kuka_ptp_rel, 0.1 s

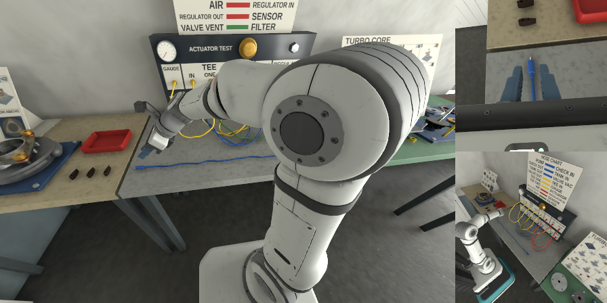R joints -30 3 114 56 49 -92, 414 369 921, 1 73 -68, 100 -2 0, 23. Torso joints 243. Base. Camera 5 139 1278, 72 -10 -69, -14 -99 0

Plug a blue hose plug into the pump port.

PTP_REL {A1 -0.49, A2 0.79, A3 0.49, A4 1.03, A5 -1.02, A6 -1.16}
